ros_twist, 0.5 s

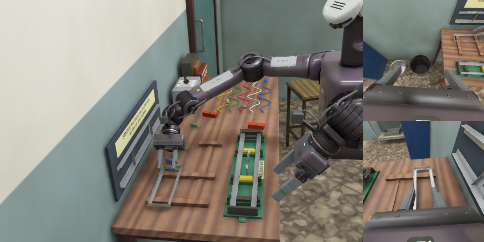R 654 50 76, -2 82 -58, 100 3 0, 41. L 266 438 302, 68 5 -73, -1 -100 -8, 110. Base. Camera 274 1242 854, 23 -87 -44, -97 -21 -9

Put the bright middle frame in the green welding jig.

right_twist: {linear: {x: 0.000, y: 0.026, z: -0.022}, angular: {x: 0.00, y: -0.01, z: 0.01}}
right_gripper: {position: 0.041}
left_twist: {linear: {x: 0.000, y: 0.000, z: 0.000}, angular: {x: 0.00, y: 0.00, z: 0.00}}
left_gripper: {position: 0.110}
cmd_vel: {linear: {x: 0.000, y: 0.000}, angular: {z: 0.000}}
